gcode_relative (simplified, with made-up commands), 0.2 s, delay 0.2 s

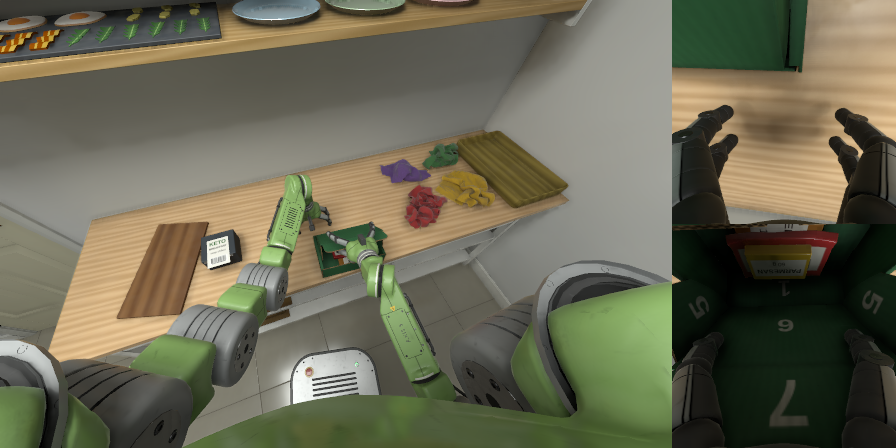R 492 -113 1021, 86 12 -50, -13 99 0, 126, tips 18 -74 147, 18 74 147, -18 74 147, -18 -74 147. L 623 14 916, 14 -11 -98, -12 98 -13, 110, tips 18 63 147, 18 -63 147, -18 -63 147, -18 63 147. Base. Camera 104 -10 1665, 56 -7 -83, -13 -99 0

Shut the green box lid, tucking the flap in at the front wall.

T1 G91 G1 X-23.6 Y-4.1 Z8.2 A-0.1 B2.8 C0.0 S126.1
T2 G91 G1 X-14.8 Y-1.2 Z0.3 A0.0 B0.0 C0.0 S110.2
